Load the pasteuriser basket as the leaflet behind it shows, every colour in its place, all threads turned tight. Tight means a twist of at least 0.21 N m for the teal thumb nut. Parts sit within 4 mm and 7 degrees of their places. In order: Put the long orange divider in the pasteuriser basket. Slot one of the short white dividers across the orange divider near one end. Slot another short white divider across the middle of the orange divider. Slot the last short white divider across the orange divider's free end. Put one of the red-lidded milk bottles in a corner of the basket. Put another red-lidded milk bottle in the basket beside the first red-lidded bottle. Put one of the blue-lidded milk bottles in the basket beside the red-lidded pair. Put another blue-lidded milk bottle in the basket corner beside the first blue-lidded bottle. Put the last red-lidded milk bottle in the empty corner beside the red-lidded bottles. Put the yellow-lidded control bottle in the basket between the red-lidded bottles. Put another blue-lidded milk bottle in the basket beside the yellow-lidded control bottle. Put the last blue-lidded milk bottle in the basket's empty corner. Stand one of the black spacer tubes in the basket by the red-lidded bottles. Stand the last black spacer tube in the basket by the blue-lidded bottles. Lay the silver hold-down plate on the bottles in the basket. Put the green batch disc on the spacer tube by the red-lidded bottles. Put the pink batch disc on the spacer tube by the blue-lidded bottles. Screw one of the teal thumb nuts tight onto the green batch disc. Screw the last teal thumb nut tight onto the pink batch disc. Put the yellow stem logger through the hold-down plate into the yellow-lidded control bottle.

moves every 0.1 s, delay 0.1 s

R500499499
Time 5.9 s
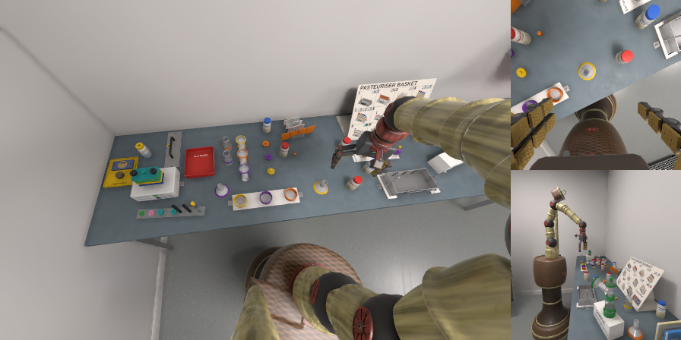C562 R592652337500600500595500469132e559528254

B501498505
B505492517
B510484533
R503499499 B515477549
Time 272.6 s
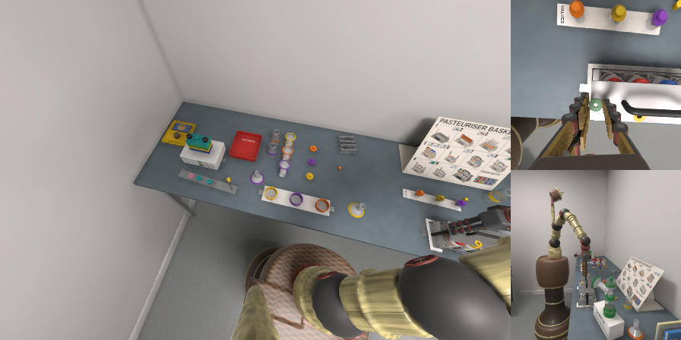C562 R701689290500600500599500485022e620559261

R499503499
R499498499
hold
hold
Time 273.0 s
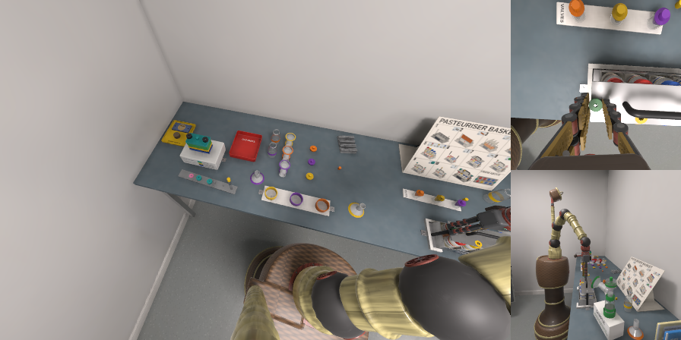C562 R701690290500600500599500485022e620559261

hold
hold
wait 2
R498499499499502500500
R498500499499505500500
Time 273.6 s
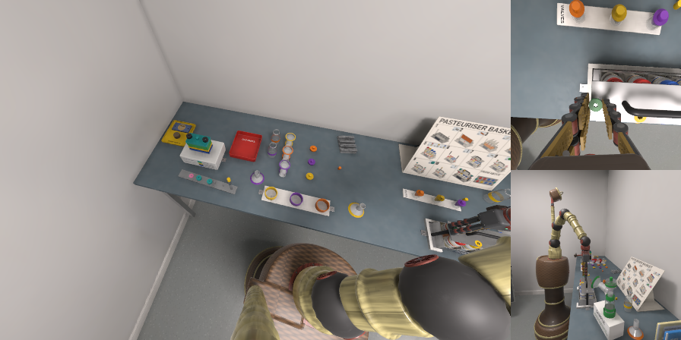C562 R701690290500600500599500485022e620559261

R498501499500507500500
R499501499500507500500
R499500500500507500500
R499499500500507500500
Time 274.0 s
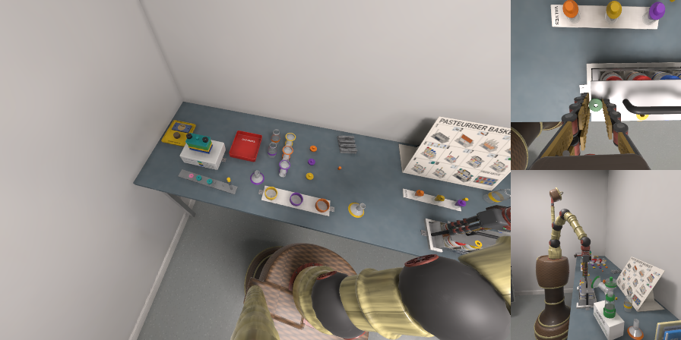C562 R701691290500600500597500477022e620559261

R498499500500507500500
R497500500500507500500
R497500499500506499500
R498500498500506499500
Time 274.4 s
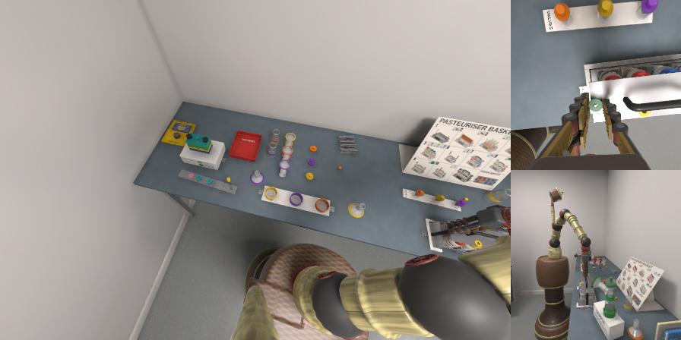C562 R701691290500600499594500467022e620560262

R499500498500507500500
R500500498500507500500
R500501499500507500500
R500500500500507500500
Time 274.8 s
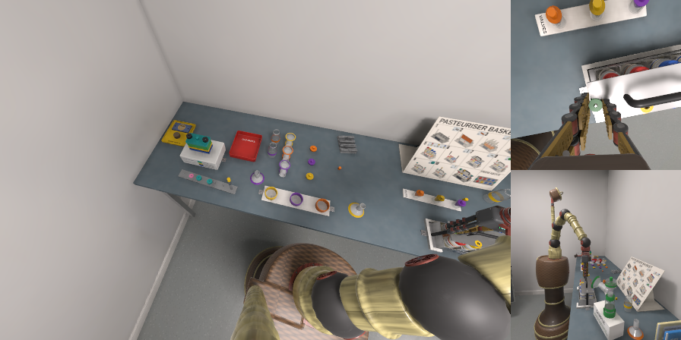C562 R701692290500600499591500458022e621560262

R499500501500507500500
R498500501501506500500
R498500500501506499500
R498501499500507500500
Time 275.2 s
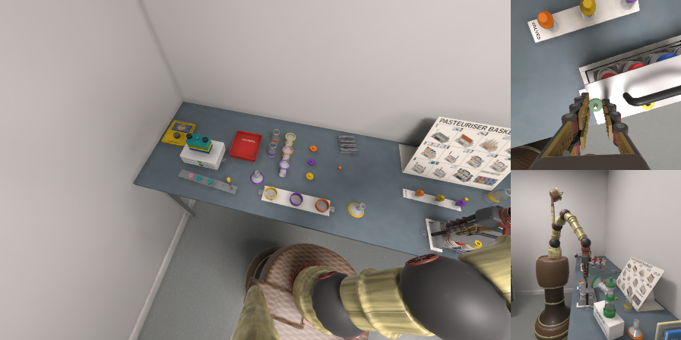C562 R701693290500600500587500450022e621560262

hold
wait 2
R499498499500500500500
hold
hold
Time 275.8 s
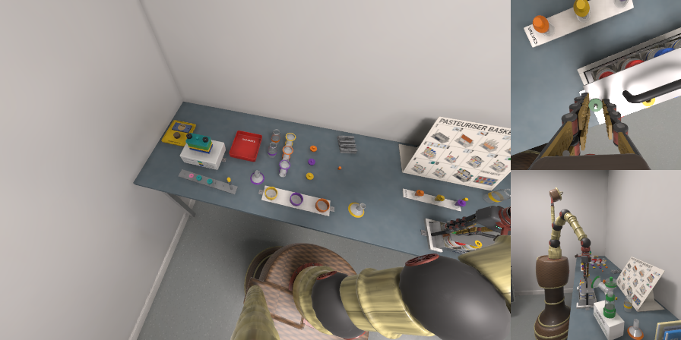C562 R701693290500600500583500445022e621560262

hold
R498498500500500500510
R498498500500500500509
hold
R499498499
hold
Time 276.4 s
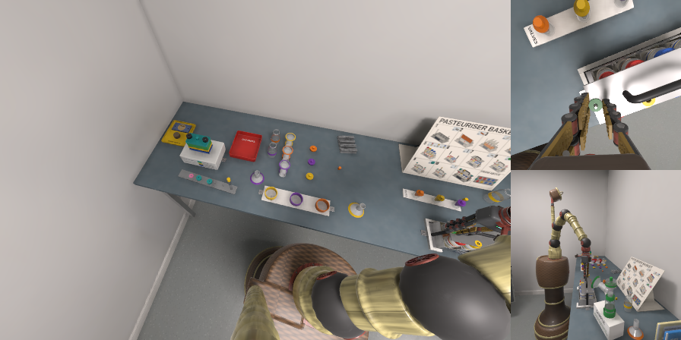C562 R701692290500600499583500445026e621560262

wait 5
R498499499
hold
hold
R499496499
R498487499
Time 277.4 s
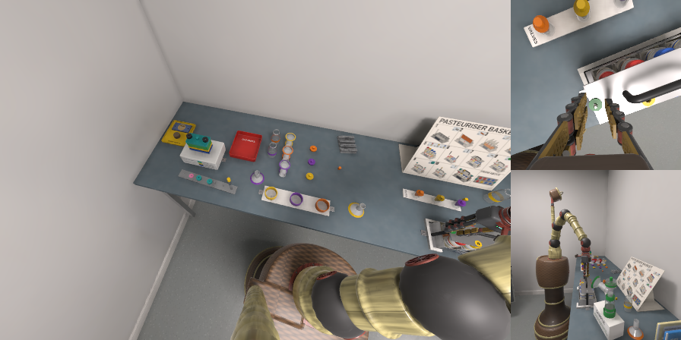C562 R701692290500600499583500445031e621560262

R496474499
R486462501500498500500
R475458505500496500505
R460468510500493500500
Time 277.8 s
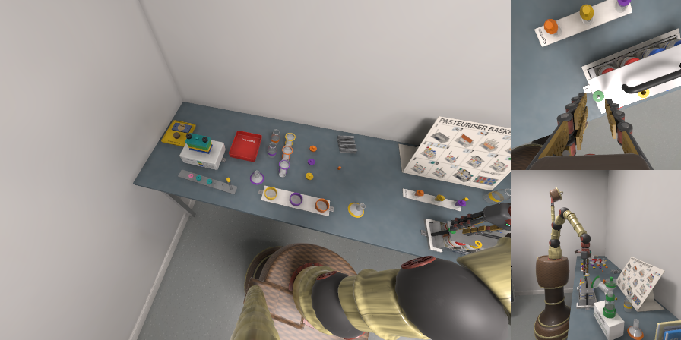C562 R697682290500600500584500446031e616556261

R448484513500490500500
R441495514500489500500
R441497514500489501500
R442496514500489501500
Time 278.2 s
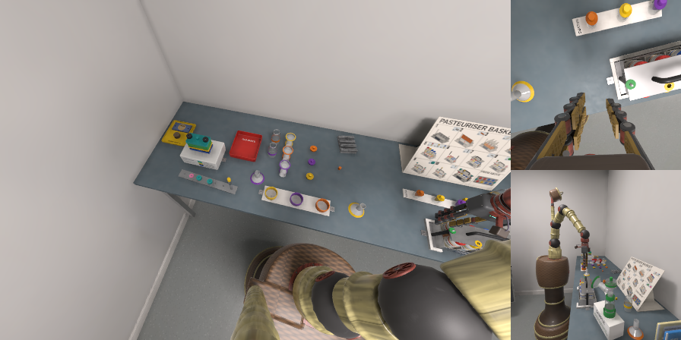C562 R677676296501600500591499458036e602545260

R442497514500489501500
R441497515501489501500
R441497515501489501500
R441497514500489501500
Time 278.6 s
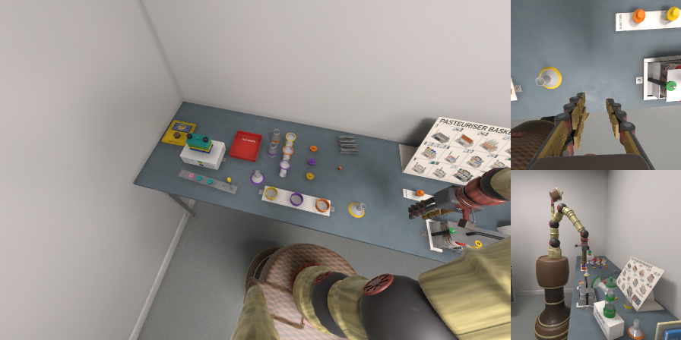C562 R654675302501600500596499472036e587539259

R442496514500489501500
R441497514500489501500
R441497515500488501500
R441497515500488501500
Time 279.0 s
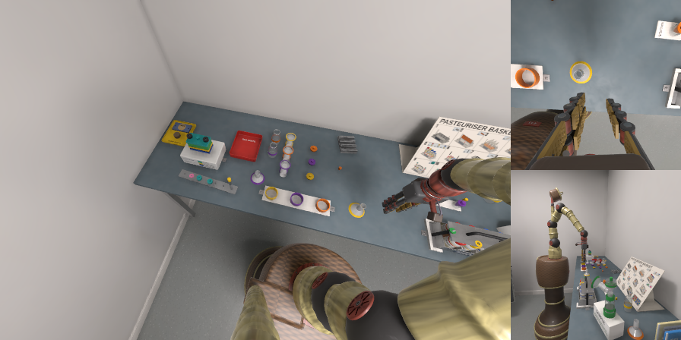C562 R631674308501600499599499488036e574535256

R442496515501489502500
R442497514501489502500
R442497514501489501500
R442497515500489501500
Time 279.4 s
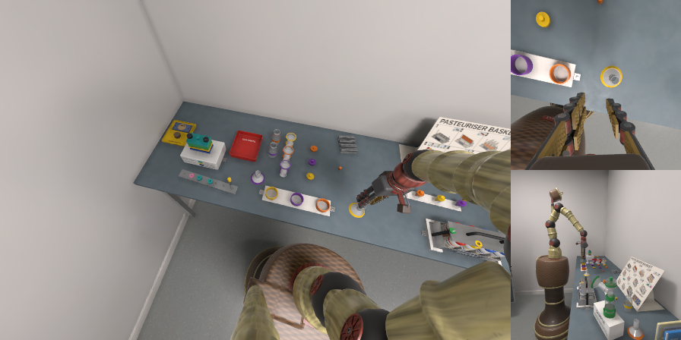C562 R607674314501600500600499504036e564533252

R442496516500489502500
R442496516500489502500
R443497515501489502500
R443497514501489502500
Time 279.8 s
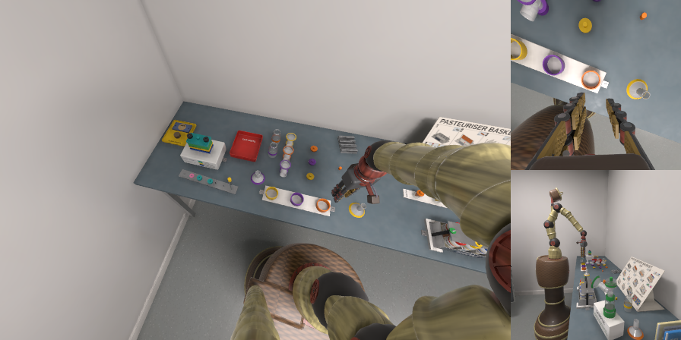C562 R584673321502600499598499519036e557532249

R442497514501489502500
R442496515500489502500
R443496515500489502500
R443496516501489502500
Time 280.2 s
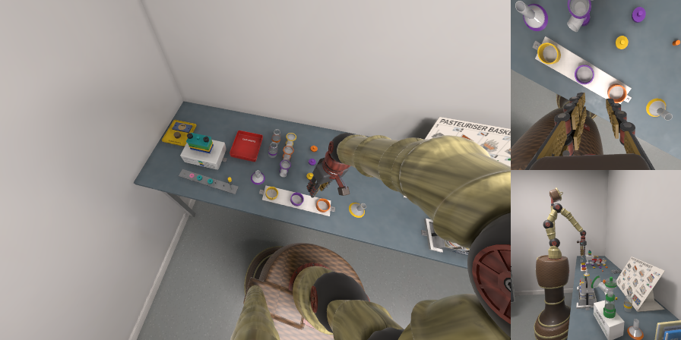C562 R560672327501600499594499534036e554532250

R443497515501489502500
R442497515500489501500
R442497515500488501500
R442497516500488502500
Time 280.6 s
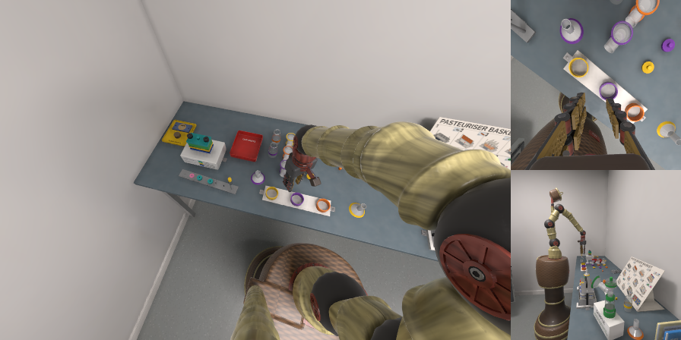C562 R537671333502600500587498548036e550532255

R442496515500489502500
R443496515501489502500
R442496515501489502500
R442496515500489502500
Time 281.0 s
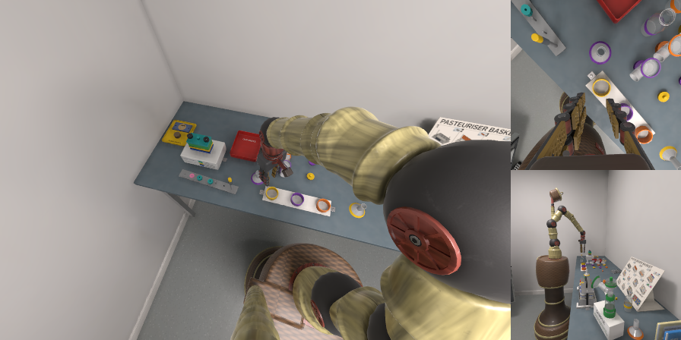C562 R514670339502600500578499562036e543534262

R442496515500489501500
R442497516500489501500
R442497516500489501500
R442496516500489502500
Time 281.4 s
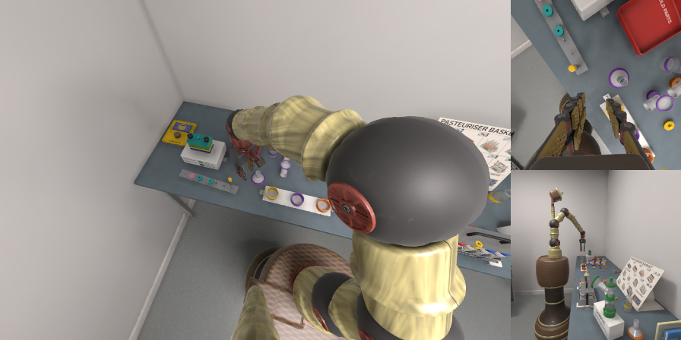C562 R490670345502600500568499573036e534537271

R442496515501489502500
R442497515501489501500
R442497514500488501500
R442498515500489501500
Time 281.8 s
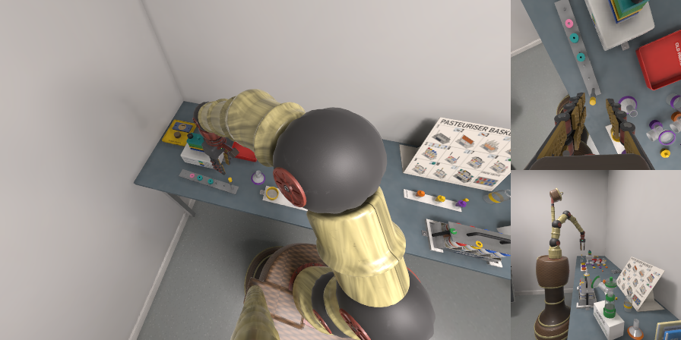C562 R467669351502600500556499583036e522543279

R442497516501489502500
R443498515501489501500
R443499514500489501500
R444506513500489501500
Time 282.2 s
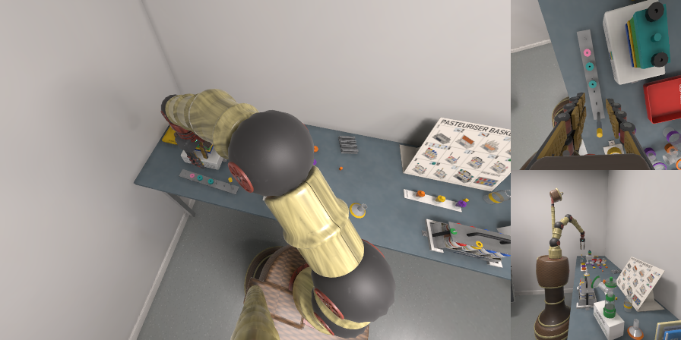C562 R443668357501600500542500591036e509551286

R448514513501490501500
R458529511501492501500
R469542508501494502500
R484553504500496502500
